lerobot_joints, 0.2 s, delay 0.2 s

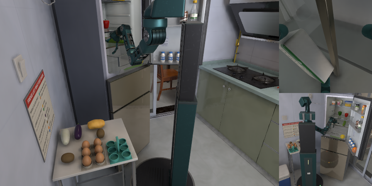R joints 57 49 96 18 -79 -151, 511 -445 1252, 67 1 -74, -34 89 -31, 125, tips 0 -71 152, 60 35 153, -62 36 152. Torso joints 767. Base. Camera 16 1031 1529, 14 -90 -42, -99 -14 -2
{"j1.pos": 56.9, "j2.pos": 49.2, "j3.pos": 96.3, "j4.pos": 18.3, "j5.pos": -78.9, "j6.pos": -150.7, "grip.pos": 84, "thumb_x.pos": 0.0, "thumb_y.pos": -70.9, "thumb_z.pos": 152.0, "index_x.pos": 60.4, "index_y.pos": 34.9, "index_z.pos": 152.9, "middle_x.pos": -61.7, "middle_y.pos": 35.6, "middle_z.pos": 152.3, "t1.pos": 767.3, "forward.pos": 0.0, "left.pos": 0.0, "turn_left.pos": 0.0}

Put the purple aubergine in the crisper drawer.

{"j1.pos": 58.5, "j2.pos": 50.4, "j3.pos": 106.9, "j4.pos": 13.1, "j5.pos": -91.9, "j6.pos": -149.2, "grip.pos": 77, "thumb_x.pos": 0.0, "thumb_y.pos": -62.9, "thumb_z.pos": 152.0, "index_x.pos": 54.5, "index_y.pos": 30.9, "index_z.pos": 151.9, "middle_x.pos": -53.4, "middle_y.pos": 31.4, "middle_z.pos": 152.3, "t1.pos": 767.3, "forward.pos": 0.0, "left.pos": 0.0, "turn_left.pos": 0.0}
